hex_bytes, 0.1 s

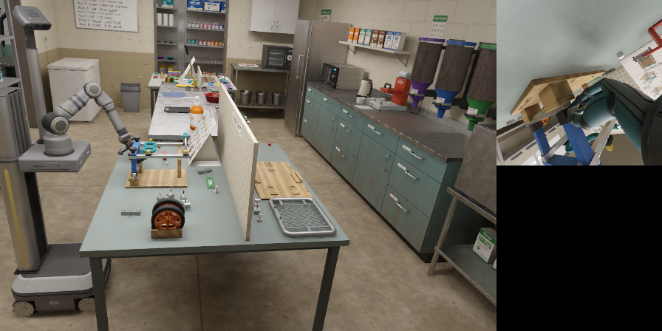R -541 758 1810, 18 -1 -98, 89 42 16, 12, tips 12 24 104, 18 50 105, 4 49 105. Base. Camera 831, 3 38 92, 100 -8 0

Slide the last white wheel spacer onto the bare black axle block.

800800800800800800E1D8007CC80D80081A80680081A807800800800
